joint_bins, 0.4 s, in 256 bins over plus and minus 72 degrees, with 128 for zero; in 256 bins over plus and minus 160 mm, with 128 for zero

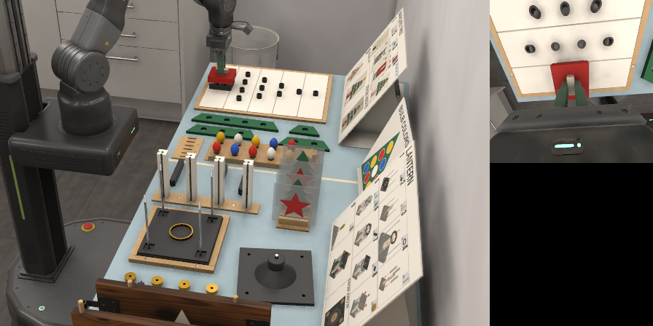R joints -56 40 93 -1 46 56, 379 349 71, 1 0 -100, 0 -100 0, 13. Torso joints 433. Base. Camera 760 -1529 1041, -13 81 -57, 98 17 2

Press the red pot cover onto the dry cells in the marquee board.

128 130 128 128 125 128 0 128 128 128 128
